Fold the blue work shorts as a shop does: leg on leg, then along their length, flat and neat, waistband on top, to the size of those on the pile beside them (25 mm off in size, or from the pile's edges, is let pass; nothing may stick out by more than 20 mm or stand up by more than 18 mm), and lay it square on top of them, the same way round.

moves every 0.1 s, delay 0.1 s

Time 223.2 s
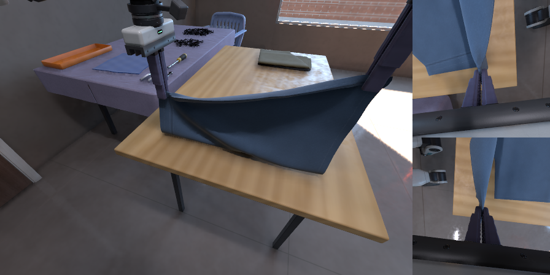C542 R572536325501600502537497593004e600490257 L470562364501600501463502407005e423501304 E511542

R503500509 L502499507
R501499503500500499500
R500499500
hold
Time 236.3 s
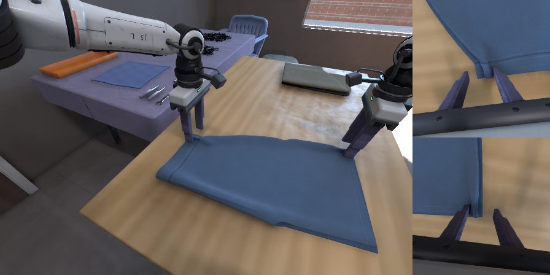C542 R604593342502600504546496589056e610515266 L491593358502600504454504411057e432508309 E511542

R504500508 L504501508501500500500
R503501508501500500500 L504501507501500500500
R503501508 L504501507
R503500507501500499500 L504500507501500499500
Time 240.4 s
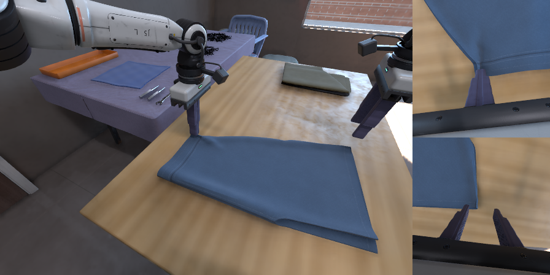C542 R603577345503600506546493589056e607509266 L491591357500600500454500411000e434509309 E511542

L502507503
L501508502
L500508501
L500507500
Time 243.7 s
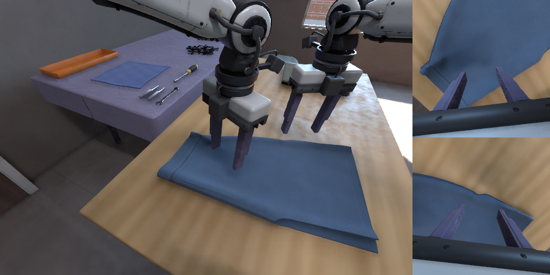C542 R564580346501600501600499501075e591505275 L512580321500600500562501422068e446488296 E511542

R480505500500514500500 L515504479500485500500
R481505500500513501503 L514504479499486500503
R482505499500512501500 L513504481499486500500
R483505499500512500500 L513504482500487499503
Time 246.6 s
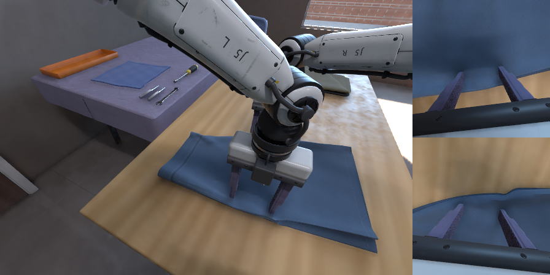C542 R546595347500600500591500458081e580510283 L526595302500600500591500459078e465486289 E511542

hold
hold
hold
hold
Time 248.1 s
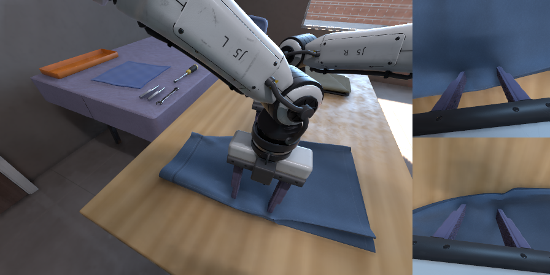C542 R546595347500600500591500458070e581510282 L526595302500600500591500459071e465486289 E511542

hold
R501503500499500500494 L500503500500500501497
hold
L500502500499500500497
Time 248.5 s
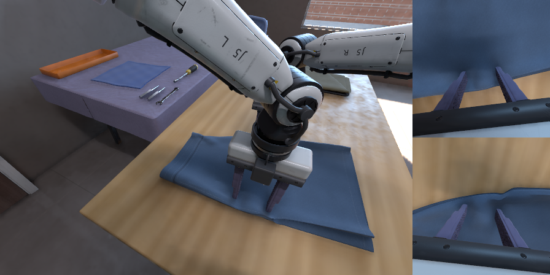C542 R546595347500600500591500458064e580510282 L526595302500600501591500459065e466485289 E511542

hold
R500503500500500500495 L499503500500500500497
hold
L499502500500500500497
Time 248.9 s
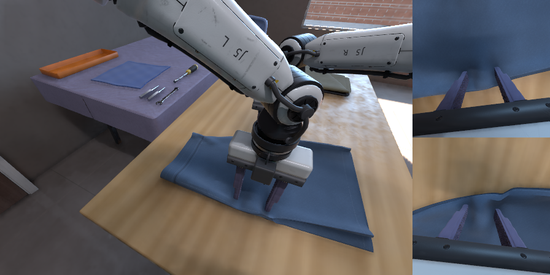C542 R546595347500600500591500458060e580510282 L526595302500600500591500459060e465486289 E511542

hold
R501503500500500500495 L500503500500500501497
hold
R501503500500500500497
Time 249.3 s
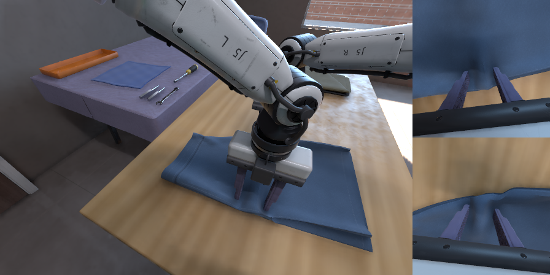C542 R546595347500600500591500458055e581510282 L526595302500600501591500459055e466486289 E511542

L499502500499501500497
R500503500499500500497 L499502500499501500494
L500503500500500500500
R500503500500499500497
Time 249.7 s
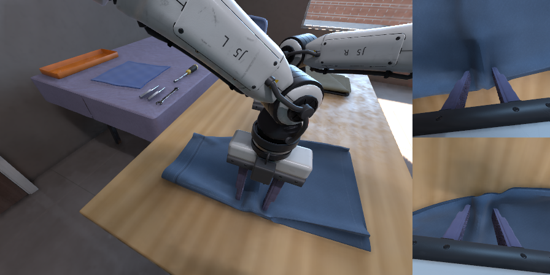C542 R546595347500600500591500458050e580510282 L526595302500600500591500458049e465486289 E511542

hold
R501503500500500500500
R501503500500500500497 L500502500500500500495
hold
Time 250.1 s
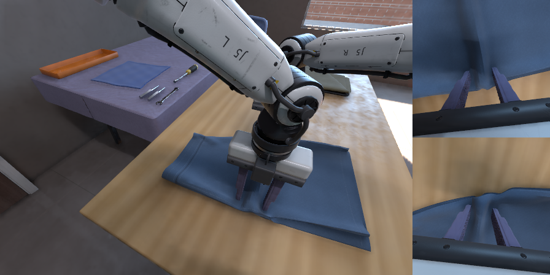C542 R546595347500600500591500458047e580510282 L526595302500600500591500459049e465486289 E511542

hold
hold
R500503500499500500495 L499502500499500500495
hold
R500503500500500500497
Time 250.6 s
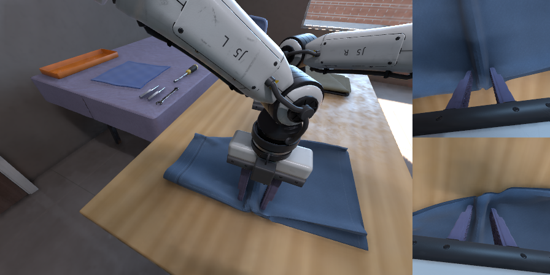C542 R546595347500600500591500458040e580510283 L526595302500600500591500459040e465486289 E511542

hold
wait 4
R501503500500500500503
hold
hold
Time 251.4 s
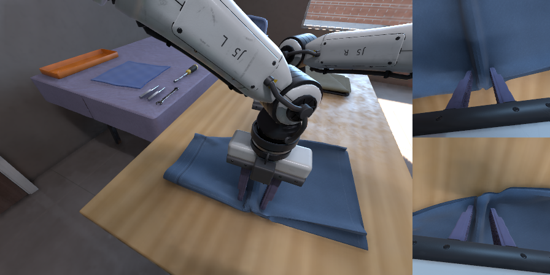C542 R546595347500600500591500458037e581510282 L526595302501600500591499459040e465486289 E511542

hold
R501503500499500500497
hold
hold
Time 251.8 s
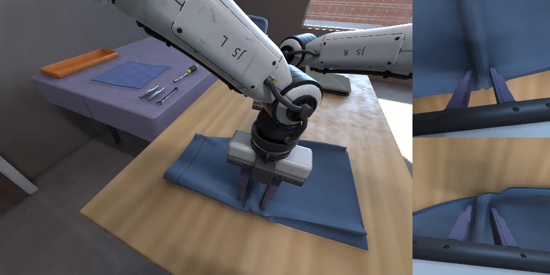C542 R546595347500600500591500458040e580510283 L526595302501600500591499459040e465486289 E511542

hold
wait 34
R500503500500500500497 L500503500500500501495
hold
hold
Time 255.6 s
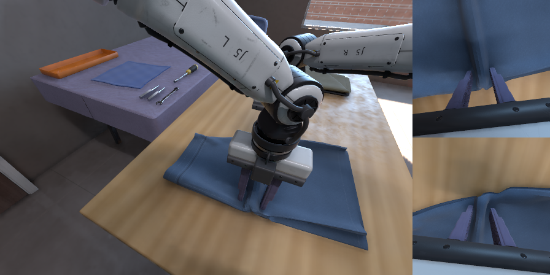C542 R546595347500600500591500458037e580510283 L526595302500600500591500459040e465486289 E511542

hold
hold
hold
R501503500500500500495 L499502500500500500495
hold
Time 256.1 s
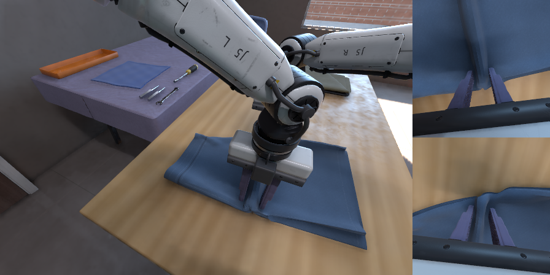C542 R546595347500600500591500458035e580510283 L526595302500600500591500459035e465486289 E511542

L499503500
hold
R501503500500500500495 L499503500500500500495
hold
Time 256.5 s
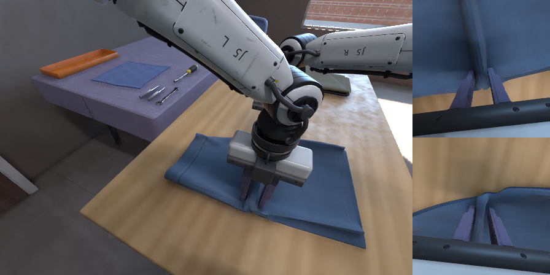C542 R546595347500600500591500458026e581510282 L526595302500600500591500459026e465486289 E511542

hold
hold
R500503500500500499495 L499503500499500501494
hold
hold
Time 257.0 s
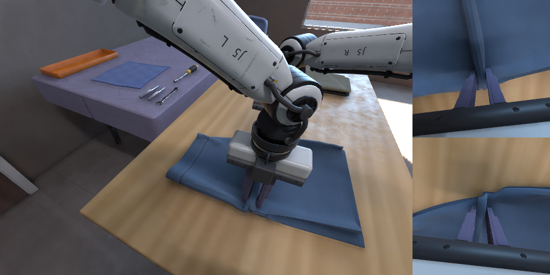C542 R546595347500600500591500458021e580510282 L526595302500600500591500459021e465486289 E511542

hold
R500503500499499500495 L499503500500501500495
hold
R500504500500500501500 L499503500500500501500
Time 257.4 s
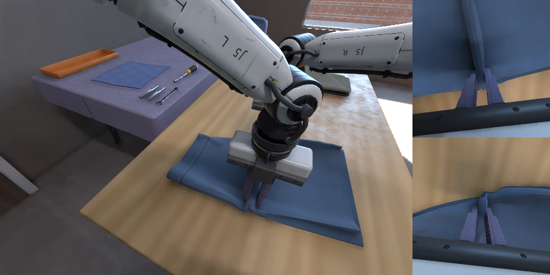C542 R546595347501600500591499458017e580510283 L526595302501600500591499459017e465486289 E511542

hold
R500503500500500500491 L499502500500500501492
R500502500500500500491 L499502500500500500492
R501502500500500500494 L499502500500500500494
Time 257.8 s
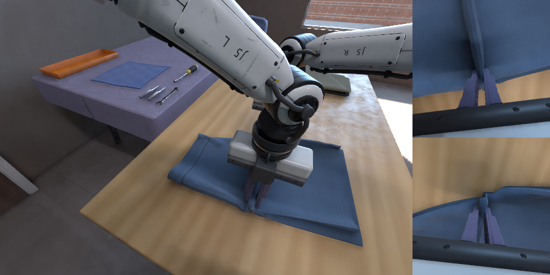C542 R546595347500600500591500458012e580510282 L526595302500600500591500459012e465486289 E511542

R501502500500500500494 L498501500500500501494
R501503500500500500494 L498502500500500501495
L499502499500500500495
L499502499500500500495
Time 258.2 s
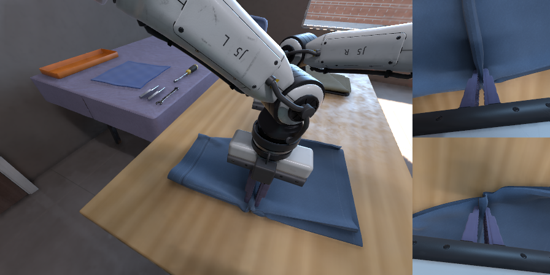C542 R546595347500600500591500458011e581510282 L526595302500600500591500459009e465486289 E511542

hold
hold
hold
R501499500 L499499500
R501495500 L499495500
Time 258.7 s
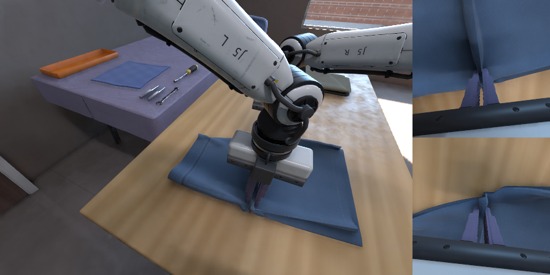C542 R546595347500600500591500458011e581510282 L526595302501600501591500459007e465485289 E511542

R500492501 L499492499
R500489501 L499489499
R500488500e496492498 L499488499
R501487500 L500487499
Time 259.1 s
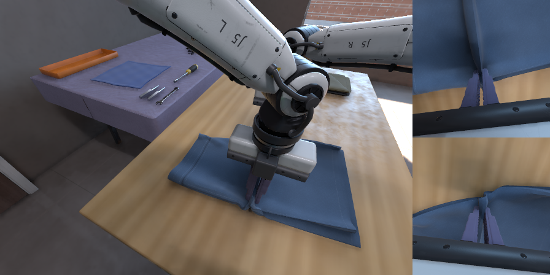C542 R546592347500600500591500458011e580509282 L526592302500600501591500459007e464484288 E511542

R501486501 L500487500
R500485501 L500486500
R500485501 L500485499
R500485500 L500485499
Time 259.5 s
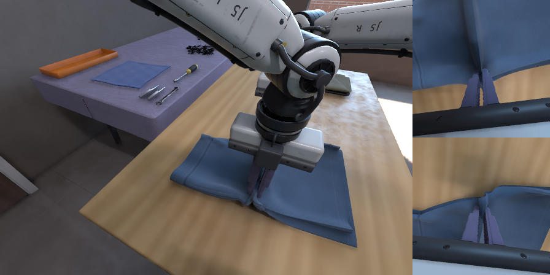C542 R546585347500600500591500458011e580505280 L526585302500600501591500459007e461482287 E511542

R500485501 L500486500
R500485501 L500486500
R500486501 L500486499
R500487500 L499487499
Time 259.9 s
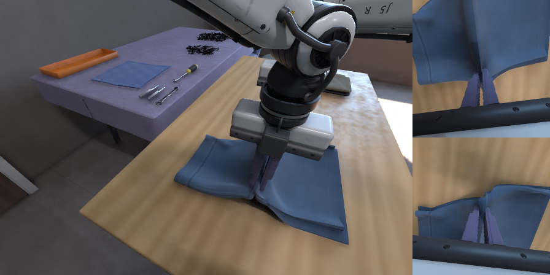C542 R546578347500600500591500458011e579503279 L526578302500600501591500459007e459480285 E511542

R500488500 L499488500
R500488501 L500489500
R500490501 L500490499
R500492500 L500492499
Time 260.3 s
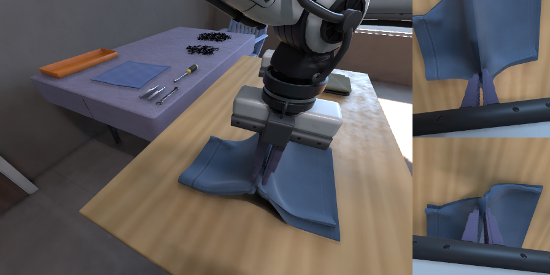C542 R546574347500600500591500458011e578501279 L526574302500600500591500459007e458479284 E511542

hold
R501498501
hold
hold
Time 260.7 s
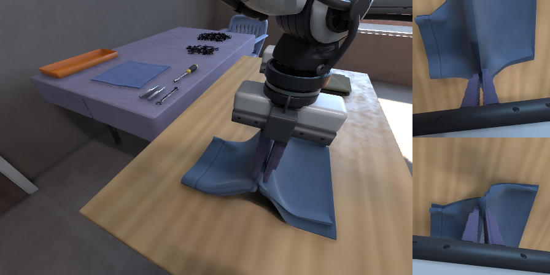C542 R546571347500600500591500458011e578501278 L526571302500600501591500459007e457478284 E511542

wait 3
R500494500 L500494499
R500488500 L500488499
R500483501 L499483500
R500481501 L500481500
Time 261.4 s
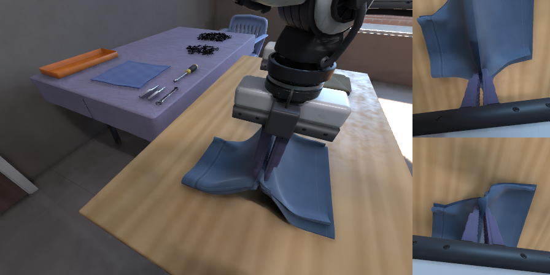C542 R546569346500600500591500458011e578500278 L526569302500600501591500459007e457478283 E511542

R500478501 L500479500
R500477500 L500478499
R500478500 L499478499
R500480500 L500480499
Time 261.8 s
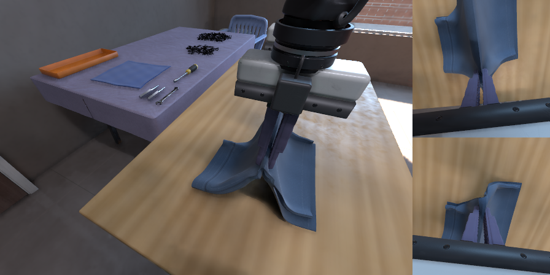C542 R546560347500600500591500458011e575498277 L526560302500600501591500459007e455476282 E511542

R500482501 L500483500
R500485501 L500486500
R500491500 L500492499
hold
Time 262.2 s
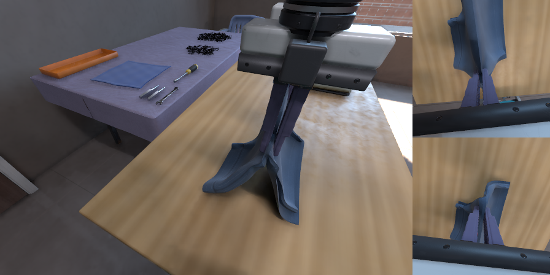C542 R546553347500600500591500458011e573496277 L526553302500600501591500459007e454475280 E511542

hold
L499500500
hold
R500498500e498496500 L500498500e501497500
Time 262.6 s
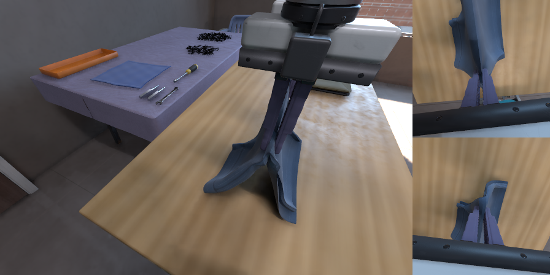C542 R546551346500600500591500458011e572496277 L526551302500600500591500459007e454475280 E511542

R500492500e498490500 L500492499e502491500
R500484500e499484500 L500484499e501484500
R500478500e498481501 L500478499e500480500
R500475501e497480501 L500475500e500479499
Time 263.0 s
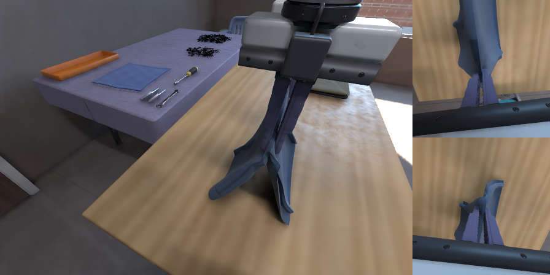C542 R546551346500600500591500458011e572497277 L526551302500600500591500459007e454476280 E511542

R501476501e498480501 L500476500e500480499
R501479500e499480500 L500479499e501481500
R500482500e500481500 L500482499e501481501
R500481500e499481501 L500481499e501481500
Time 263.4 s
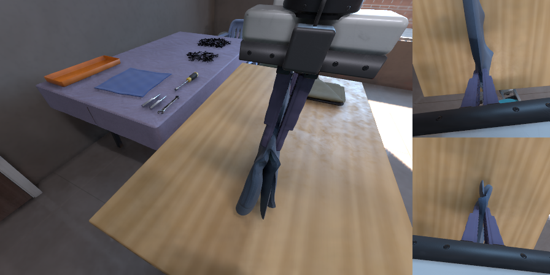C542 R546550347500600500591500458011e571496277 L526550302500600500591500459007e454475279 E511542

R500482500e500482501 L499482500e501481500
R500481500e500481500 L500481500e500481501
R500480500e499480500 L500480499e500481501
R500481500e499481500 L500481499e501481500
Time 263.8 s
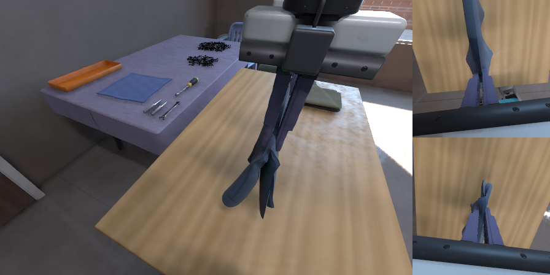C542 R546550347500600500591500458011e571495277 L526550302500600500591500459007e454474280 E511542

R500483500e500482501 L500483499e501481500
R501487500e502482501 L500488500e501482502
Re503488501 L500494500e501490501
R500499501500500500500 Le501497501
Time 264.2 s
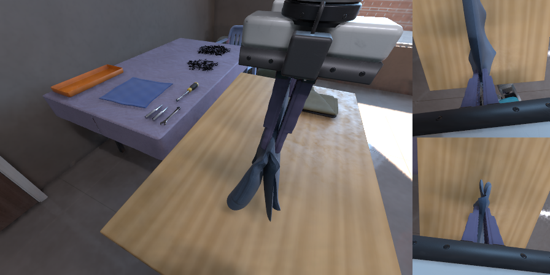C542 R546552346500600500591500458011e572496277 L526552302500600500591500459007e455475280 E511542

L499500499
hold
hold
hold
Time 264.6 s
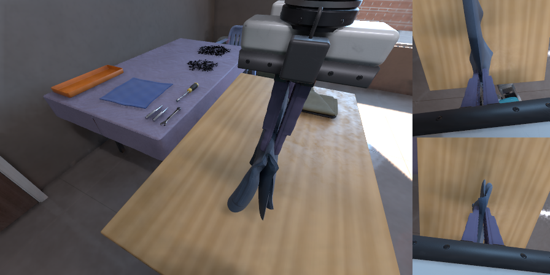C542 R546552347500600500591500458011e572496277 L526552302500600500591500459007e454475280 E511542

hold
hold
hold
hold
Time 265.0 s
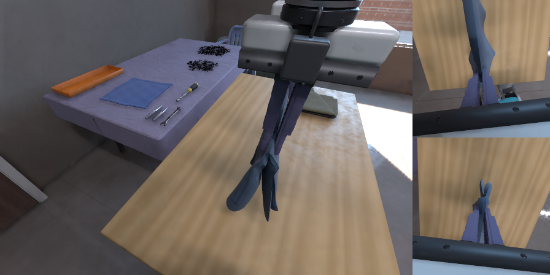C542 R546552347500600500591500458011e572496277 L526552302500600501591500459007e454475280 E511542

hold
hold
hold
hold
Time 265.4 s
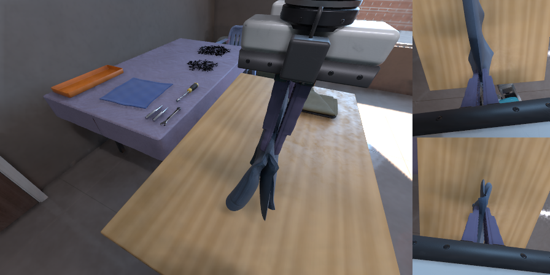C542 R546552347500600500591500458011e572496277 L526552302500600501591500459007e454475280 E511542

hold
hold
hold
hold
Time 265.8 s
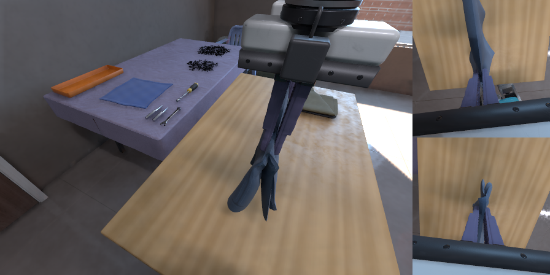C542 R546552347500600500591500458011e572496277 L526552302500600501591500459007e454475280 E511542

hold
hold
hold
hold
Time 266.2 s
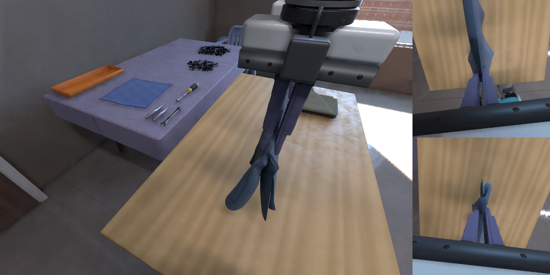C542 R546552347500600500591500458011e572496277 L526552302500600501591500459007e454475280 E511542

hold
hold
hold
hold
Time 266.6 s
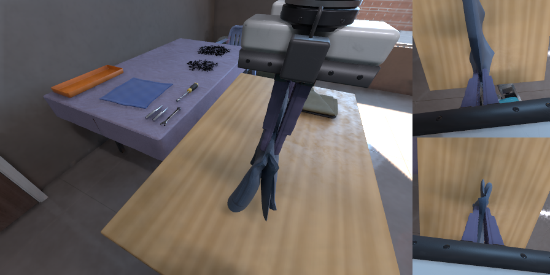C542 R546552347500600500591500458011e572496277 L526552302500600501591500459007e454475280 E511542

hold
hold
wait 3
B499500497
B498500491
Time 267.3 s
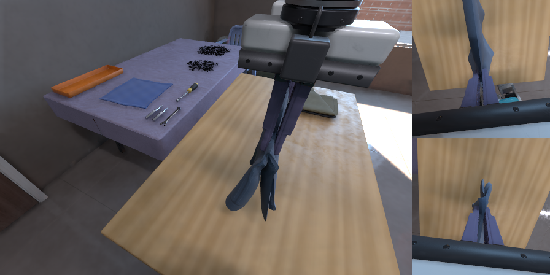C542 R546552347500600500591500458011e572496277 L526552302500600501591500459007e454475280 E511542

B497500483
R501499500 B495500474
R502499500 B493500466
L501499499 B492500459
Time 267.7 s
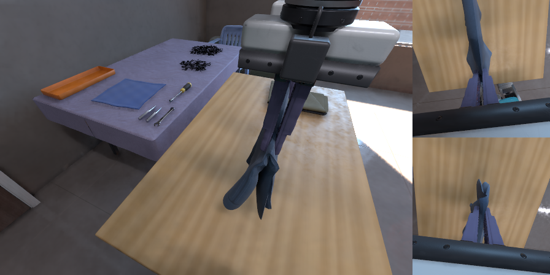C542 R546552347500600500591500458011e573496276 L526552302500600500591500459007e455475280 E511542

B490501452
L500500499499501500500 B489501446
B488501440
R501499500 L500499499 B487501435
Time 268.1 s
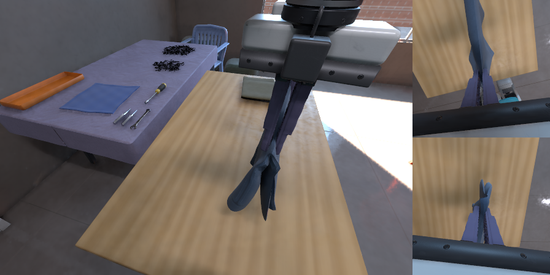C542 R546552346500600500591500458011e573496274 L526552302500600500591500459007e456475280 E511542

B486501430
R501499499 B485501426
B485501423
B485501421
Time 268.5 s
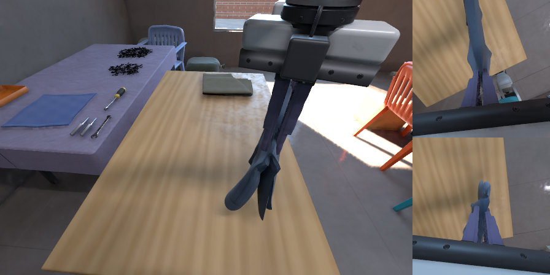C542 R547552346500600500591500458010e572495277 L526552302500600500591500458007e455475280 E511542

L500499499 B484501420
B484501419
B484501420
B484501421
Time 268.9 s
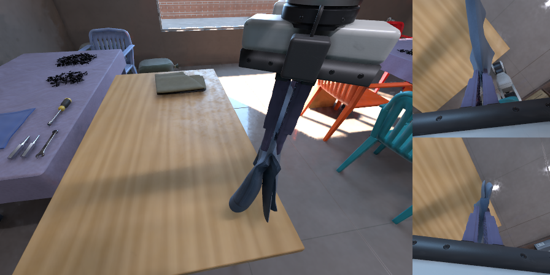C542 R547552346500600500591500458010e573495277 L526552302500600500591500458007e455475280 E511542

B485501423
B485501426
B486501430
B487501434
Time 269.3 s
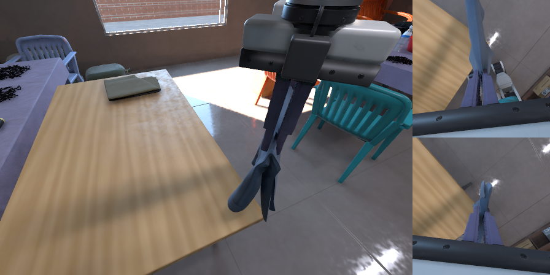C542 R547552346500600500591500458010e573495277 L526552302500600500591500458007e455475280 E511542

B488501439
L499500500500500500500 B489501446
R499499501 B491500452
B492500459
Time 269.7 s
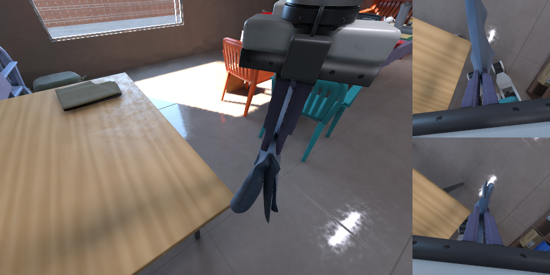C542 R547552346500600500591500458009e572495277 L526552302500600500591500459007e455475280 E511542

B493500466
R499500500 B495500474
B497500482
B498500490
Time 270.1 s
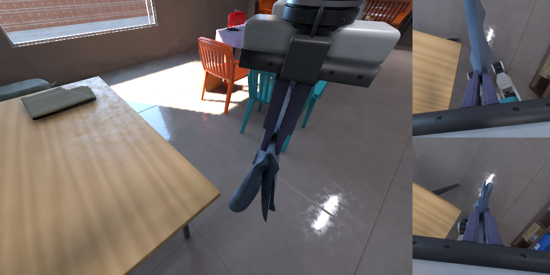C542 R546552346500600500591500458009e572496277 L526552302500600500591500459007e455475280 E511542

R499500501 L499499500 B500500494
B503500490
B507500478
R502500501 B511500464
